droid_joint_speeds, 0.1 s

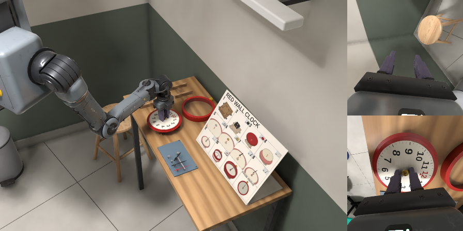R joints 15 4 3 80 26 -96 75, 512 -328 59, 0 0 -100, 97 -25 0, 25. L joints -33 -4 -3 123 6 -35 72, 416 227 129, 82 2 -57, -57 20 -80, 50. Torso joints 587. Base. Camera -573 -1083 1279, 62 40 -68, 54 -84 0

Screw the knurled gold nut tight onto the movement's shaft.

[-0.04, -0.04, 0.23, 0.06, -0.91, 0.01, -1.33, 0.74, 0.00, 0.00, 0.00, 0.00, 0.00, 0.00, 0.00, 0.47, 0.000, 0.000, 0.000, 0.00]
